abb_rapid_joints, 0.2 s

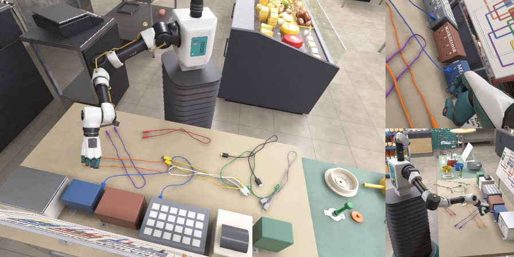R joints -8 69 92 46 -39 3, 452 -612 69, 8 -34 -94, 99 9 6, 6, tips 17 32 106, 18 62 108, 6 43 74, -10 41 66, -22 39 59. Torso joints 328. Base. Camera 1044 -401 910, -60 26 -75, 32 95 7
MoveAbsJ [-8.5,69.2,92.1,46.2,-39.1,3.2], vmax, fine, tool0;
g_MoveTo 5.8;
Set_thumb [17.5,32.0,106.2];
Set_index [18.0,62.4,107.7];
Set_middle [6.3,43.2,74.0];
Set_ring [-9.7,40.5,65.8];
Set_little [-21.6,39.1,59.5];
Set_torso [327.8];
Set_base [0.0,0.0,0.0];

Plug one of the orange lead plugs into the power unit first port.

MoveAbsJ [-10.1,70.2,89.1,40.1,-40.9,14.2], vmax, fine, tool0;
g_MoveTo 5.5;
Set_thumb [17.5,31.8,106.2];
Set_index [17.9,62.4,107.6];
Set_middle [6.3,43.3,74.2];
Set_ring [-9.7,40.4,65.5];
Set_little [-21.3,39.0,59.0];
Set_base [0.0,0.1,0.0];
